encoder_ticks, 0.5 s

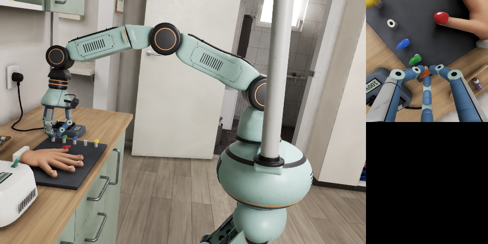R joints -21 57 50 9 66 -28, 604 288 41, -5 18 -98, 70 71 9, 12, tips 0 -14 147, 12 6 146, -13 8 146. Torso joints 288. Camera -67 1116 431, 26 -92 -28, -94 -30 14
1808,2698,2616,2148,2798,1728,12,0,-14,147,12,6,146,-13,8,146,288

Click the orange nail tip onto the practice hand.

1805,2663,2660,2147,2765,1819,0,0,-8,144,5,2,143,-5,3,142,288
